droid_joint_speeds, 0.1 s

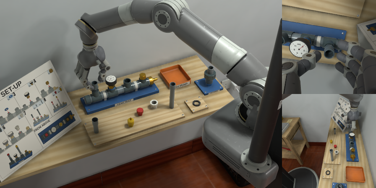R joints -10 64 10 58 -30 69 -79, 756 186 134, 0 0 -100, 18 98 0, 35, tips 0 -30 175, 30 28 178, 0 28 178, -30 28 178. Torso joints 874. Base. Camera -484 941 1395, 56 -46 -68, -64 -77 -1

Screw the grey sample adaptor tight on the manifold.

[0.15, 0.07, 0.33, -0.02, -0.37, 0.03, -1.81, 0.77, 0.000, 0.000, 0.000, 0.000, 0.000, 0.000, 0.000, 0.000, 0.000, 0.000, 0.000, 0.000, 0.000, 0.000, 0.000, 0.00]
